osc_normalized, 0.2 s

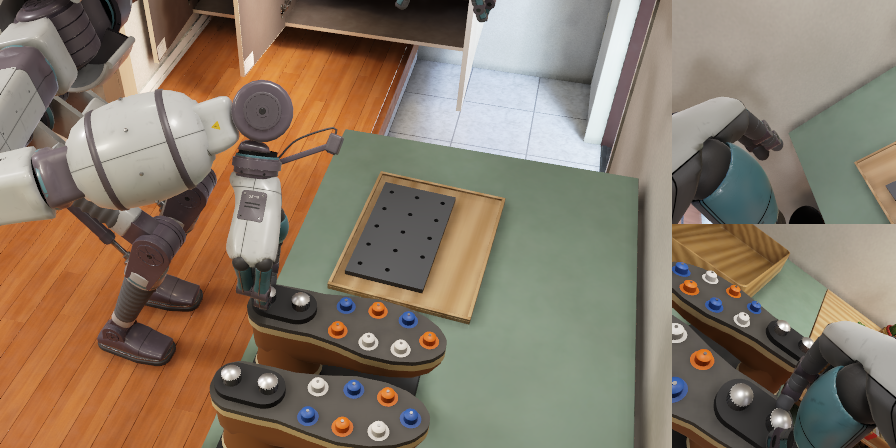R 623 -615 195, 0 0 -100, 5 -100 0, 10, tips 21 36 153, 25 76 154, 9 56 79. L 760 -24 346, 0 0 -100, -100 0 0, 119, tips 22 14 152, 30 -130 154, 6 -130 154. Base. Camera 921 -1332 1052, -19 70 -69, 97 26 0

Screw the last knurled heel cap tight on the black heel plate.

[0.000, 0.000, 0.000, 0.000, 0.000, 0.000, 0.80, 0.000, -0.015, 0.002, -0.001, 0.013, 0.001, 0.000, 0.000, 0.000, 0.000, 0.000, 0.000, 0.000, 0.000, 0.000, -1.00, 0.000, 0.000, 0.000, 0.000, 0.000, 0.000, 0.000, 0.000, 0.000, 0.000, 0.000, 0.000]
